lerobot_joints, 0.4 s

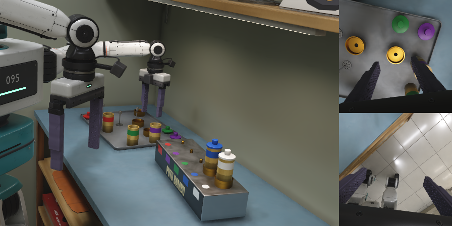R joints 149 19 -135 98 -36 74 -133, 424 -121 260, 0 0 -100, 0 -100 0, 128. L joints 91 106 -85 75 88 -95 41, 231 715 108, 0 0 -100, 95 -31 0, 70. Torso joints 374. Base. Camera 911 -870 637, -34 89 -29, 92 38 9
{"right_j1.pos": 148.9, "right_j2.pos": 18.8, "right_j3.pos": -135.1, "right_j4.pos": 97.5, "right_j5.pos": -35.6, "right_j6.pos": 74.0, "right_j7.pos": -132.9, "right_grip.pos": 100, "left_j1.pos": 90.9, "left_j2.pos": 105.8, "left_j3.pos": -85.3, "left_j4.pos": 75.2, "left_j5.pos": 88.2, "left_j6.pos": -95.5, "left_j7.pos": 41.3, "left_grip.pos": 55, "t1.pos": 373.8, "forward.pos": 0.0, "left.pos": 0.0, "turn_left.pos": 0.0}

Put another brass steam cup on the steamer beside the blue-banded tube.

{"right_j1.pos": 148.9, "right_j2.pos": 18.8, "right_j3.pos": -135.1, "right_j4.pos": 97.5, "right_j5.pos": -35.6, "right_j6.pos": 74.0, "right_j7.pos": -132.9, "right_grip.pos": 100, "left_j1.pos": 88.6, "left_j2.pos": 105.9, "left_j3.pos": -93.0, "left_j4.pos": 75.4, "left_j5.pos": 91.3, "left_j6.pos": -86.1, "left_j7.pos": 41.5, "left_grip.pos": 55, "t1.pos": 373.8, "forward.pos": 0.0, "left.pos": 0.0, "turn_left.pos": 0.0}
